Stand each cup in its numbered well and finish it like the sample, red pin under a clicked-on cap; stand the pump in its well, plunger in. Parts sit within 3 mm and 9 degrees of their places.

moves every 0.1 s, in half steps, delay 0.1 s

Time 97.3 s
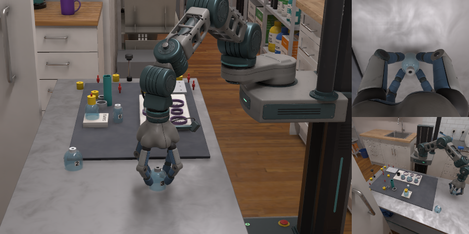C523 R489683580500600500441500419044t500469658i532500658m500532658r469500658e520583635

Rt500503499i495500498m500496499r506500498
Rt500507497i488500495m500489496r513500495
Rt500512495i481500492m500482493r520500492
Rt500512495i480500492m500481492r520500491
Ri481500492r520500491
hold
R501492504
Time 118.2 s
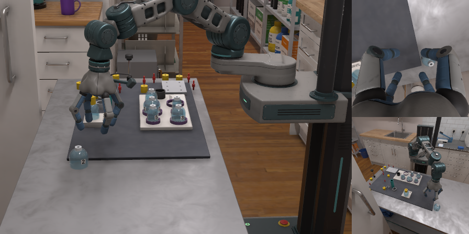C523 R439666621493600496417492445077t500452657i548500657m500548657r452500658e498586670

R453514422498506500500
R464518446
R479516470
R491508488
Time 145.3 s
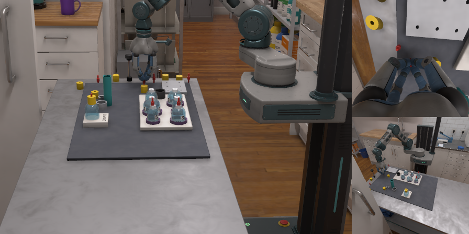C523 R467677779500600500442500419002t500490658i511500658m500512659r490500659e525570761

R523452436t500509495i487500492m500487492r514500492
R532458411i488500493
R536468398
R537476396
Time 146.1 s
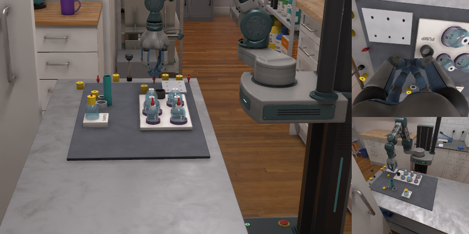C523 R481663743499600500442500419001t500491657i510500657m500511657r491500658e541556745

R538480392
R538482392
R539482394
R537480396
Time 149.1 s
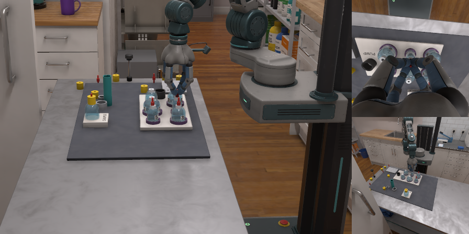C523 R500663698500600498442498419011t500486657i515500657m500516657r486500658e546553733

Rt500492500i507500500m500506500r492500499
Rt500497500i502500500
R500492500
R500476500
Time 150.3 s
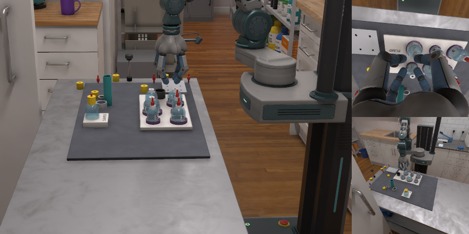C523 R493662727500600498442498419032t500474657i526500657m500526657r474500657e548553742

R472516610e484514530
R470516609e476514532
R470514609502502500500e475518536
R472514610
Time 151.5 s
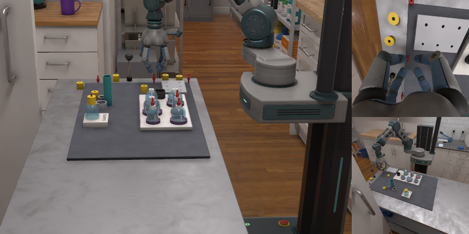C523 R477672788500600499442499419032t500474657i526500657m500526657r474500657e532567766

hold
R500500498502500500500
R500500498502500500500
hold
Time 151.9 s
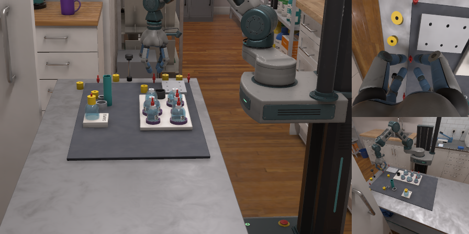C523 R477673788500600500442500419032t500474657i526500657m500526657r474500657e532567766

R500502500t500505500i495500500m500495500r504500500
R500512500
R500524498t500505500i495500500m500495500r504500500
R500528498t500505500i495500500m500495500r504500500
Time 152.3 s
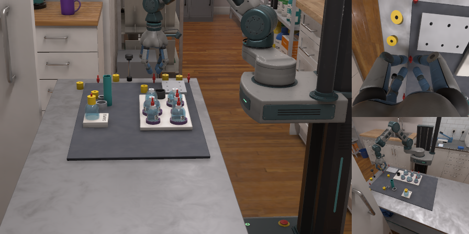C523 R477674789500600500442500419025t500478657i522500657m500522658r477500657e531567766

R500524500t500505500i495500500m500495500r504500500
R500512500t500505500i495500500m500495500r504500500
Rt500505500i495500500m500495500r505500500
R500500500t500505500i495500500m500495500r505500500
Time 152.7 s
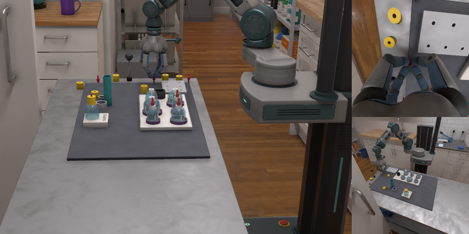C523 R477678788500600500442500419012t500485658i516500658m500516658r482500657e529569766

Rt500505500i495500500m500495500r505500500
Rt500505500i495500500m500495500r505500500
Rt500505500i495500500m500495500r505500500
Rt500501500i494500500m500499500r505500500
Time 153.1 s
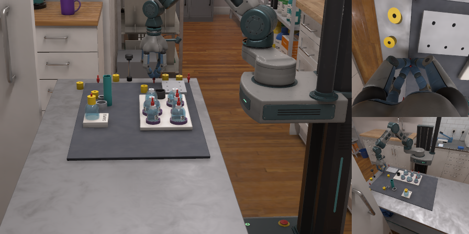C523 R477678788500600500442500419003t500490658i511500658m500512658r487500658e529569766

R499490496t500500499i499500499m500499499r506500499
R500472490r507500499
R500456469t500505498i494500497m500493497r504500498
R499450439t500508497i488500495m500489495r507500496e526474468
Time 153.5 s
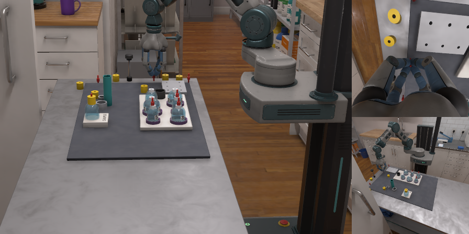C523 R477673786500600500442500419003t500489658i512500658m500512658r490500659e532566764

R500456412t500508497i486500494m500488495r508500495
R501464400r509500495
R498472396t500508496i487500493m500488494r510500494
R497478392i486500492m501487492r511500493
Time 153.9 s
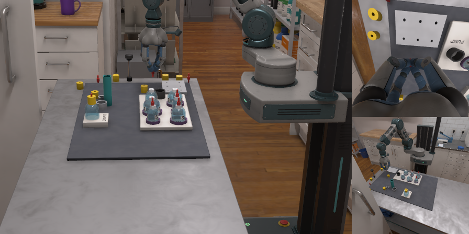C523 R476665766499600500442500419001t500491658i510500659m500511658r490500658e536560755

R499478392t500509495i484500491m501486492r512500493
R501478391i485500491m501486492
R499478392m501486492
R499480392m501486492
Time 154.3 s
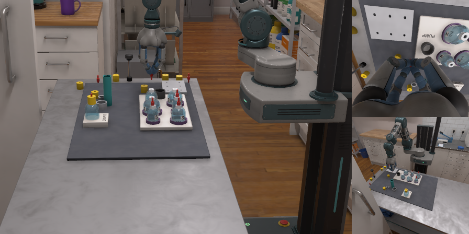C523 R476661743499600500442500419000t500491658i510500658m500510658r490500657e538557745

R499480392
R499478392
R500478394
R500478394e492502465
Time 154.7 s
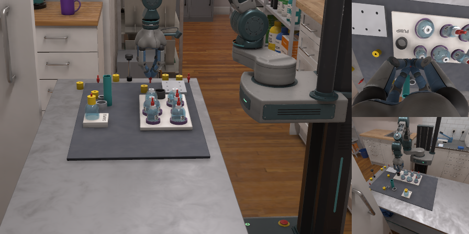C523 R476656720500600500441500419000t500491658i510500658m500510658r490500657e537555737

R500482394
R499488398
R498502415i485500492m501486493
R500518443m501486493
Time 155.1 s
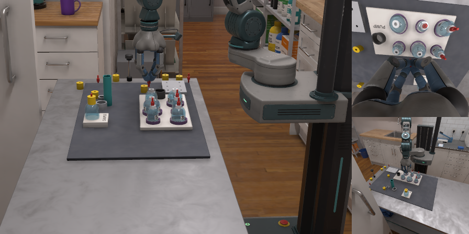C523 R476654700500600500442500419000t500491658i510500658m500510658r490500657e534556729

R500520471t500508496i486500493m501487493r510500494
R500512490t500506497i489500494m502489494r508500496
Rm502489494
Ri488500493m502489494
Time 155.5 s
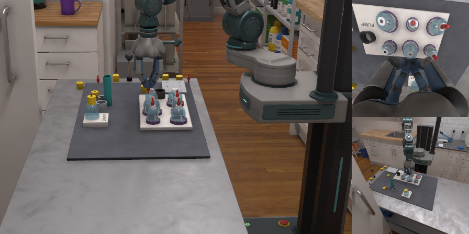C523 R476657696500600500442500419001t500491658i510500658m500511658r490500658e532557726

Rm502489495
Rm502489495
Rm502489494
R506504501m502489494
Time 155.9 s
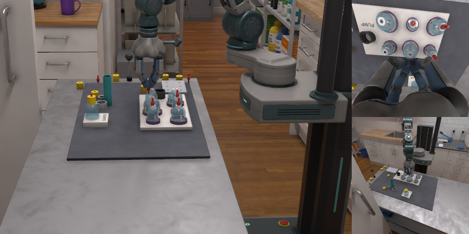C523 R476657696500600500442500419001t500491658i510500658m500511659r490500658e532557727

R515508505498500500500m502489494
R519514504496500499500m502489494
R511516502m502489494
R504520501m502489494
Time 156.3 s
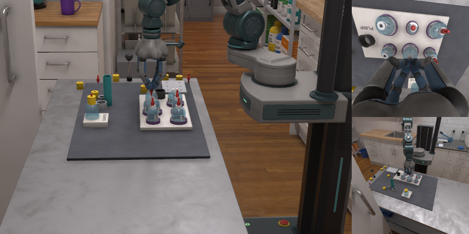C523 R479659696500600498442499419001t500491658i510500658m500511658r490500658e533556728

R500520500m502489494
R500516500m502489494
R500510500m502489494r508500496
Rm502489494
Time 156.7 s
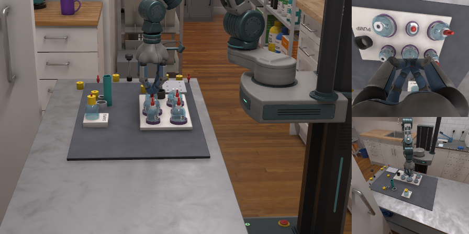C523 R479663696500600498442499419001t500491658i510500658m500511658r490500658e531557727

Rm502489494
Rm502489494
Rt500505498i491500495m502492496r506500497
Rt500502499i497500498m501497498r502500499
R500502500t500499500i501500500m500501500r499500500
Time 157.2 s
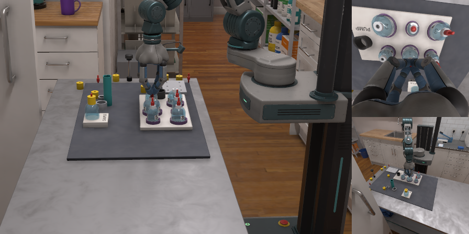C523 R479663696500600498442499419001t500491658i510500658m500511658r489500658e531557727

Rt500497500i503500500m500503500r497500500
Rt500495500i505500500m500505500r495500500
Rt500487500i512500499m500512499r488500500
Rt500490499i510500499m500509499r491500499
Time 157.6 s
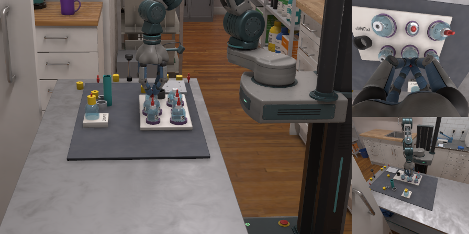C523 R479663696500600498442499419013t500484658i516500658m500517658r484500658e531557727

Rt500494499i506500499m500505499
Rr499500500
R500488502
R501468506
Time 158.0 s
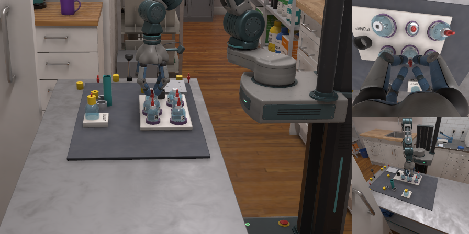C523 R479662697500600498442499419024t500478657i522500657m500522657r478500657e532557727

R509458525
R520460555
R528474584t500496500i504500500m500504500r495500500
R534490603
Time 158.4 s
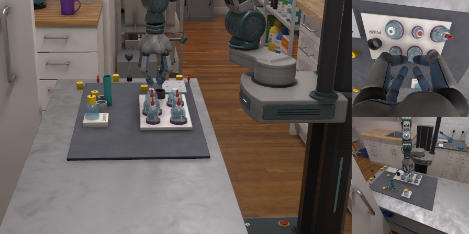C523 R483655707500600498442498419026t500478657i522500657m500522657r478500658e540554734

R538506611502500500500m500504500r496500500
R538516611i502500500
R537522609
R537522609
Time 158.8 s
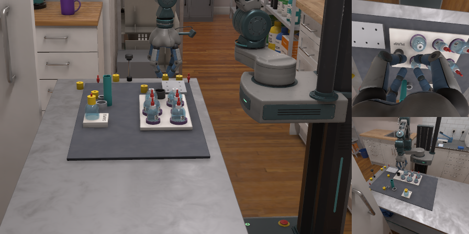C523 R491657730500600498442499419033t500474657i526500657m500526657r474500658e550552743

R538524611
R538524611
R536524609e524508536
R537524609502500502500
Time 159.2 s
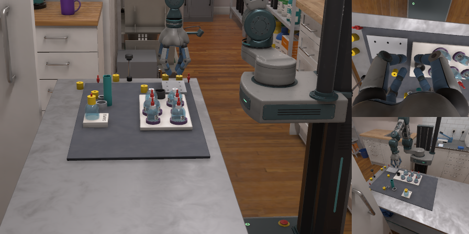C523 R498662753500600498442499419033t500474657i526500657m500526657r474500658e555553750

R537522609
R537522609
R536524609502502500500
R537524607
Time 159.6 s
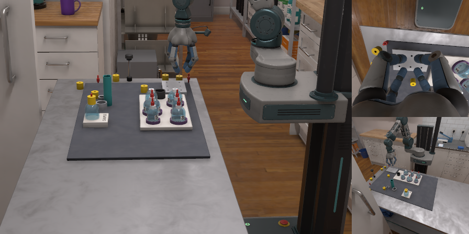C523 R506667776500600499442499419033t500474657i526500657m500526657r474500658e558555758

R530524592
R522526567502500500500
R513522540
hold
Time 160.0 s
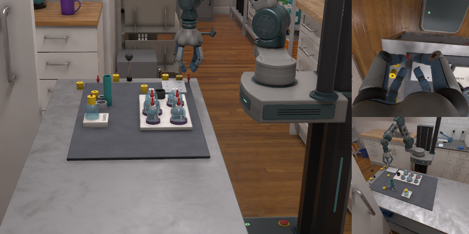C523 R511672790500600499441499419033t500474657i526500657m500526657r474500658e557557765

hold
hold
R500500500
R502502500t500504500i495500500m500495500r506500500
R502512500
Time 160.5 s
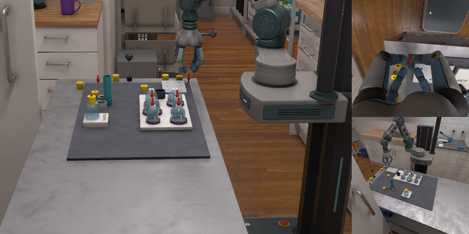C523 R511673792500600500441500419033t500474657i526500657m500526657r474500658e557558766

R502524498t500504500i495500500m500495500r506500500
R500528498t500504500i495500500m500495500r506500500
R500522500t500504500i495500500m500495500r506500500
R500512500t500504500i495500500m500495500r506500500
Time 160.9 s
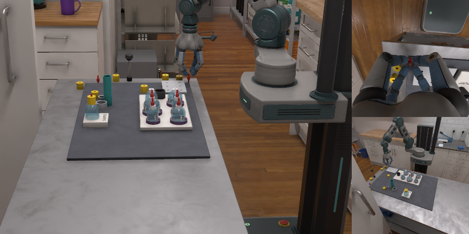C523 R511677791500600500441500419021t500480657i520500657m500520657r482500658e554560767

Rt500505500i495500500m500495500r506500499
Rt500505500i495500500m500495500r506500499
R500500500t500505500i495500500m500495500r506500500
Rt500505500i495500500m500495500
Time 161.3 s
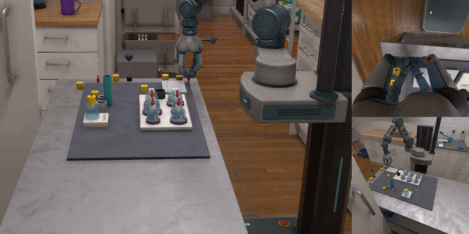C523 R511678791500600500441500419011t500485657i515500658m500515658r488500657e554560767

Rt500505500i495500500m500494500r505500500
Rt500506499i500500499m500494499r501500499
R499492496t500501499i497500498m500496498r503500498
R497476488t500503498i492500496m500494496r508500496
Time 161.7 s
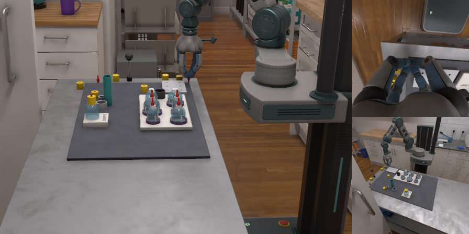C523 R511678791500600500441500419003t500489658i512500658m500511659r490500659e554560767

R492462465t500506496i487500494m500490494r513500494
R485460432t500509495i486500493m500488493r514500492
R480466404
R475470393
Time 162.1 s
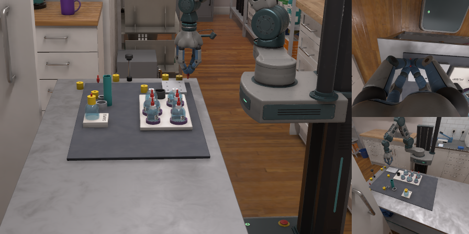C523 R509671781500600500441500419001t500490657i511500658m500510657r491500658e557555759

R475472391t500507496r513500493e510488459
R477474390
R477472390
R474472389
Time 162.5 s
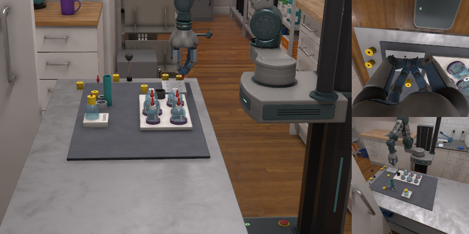C523 R505665758500600500441500419001t500490657i511500658m500510657r491500658e559553751

R474472389
R477474390
R477474390
R476474395
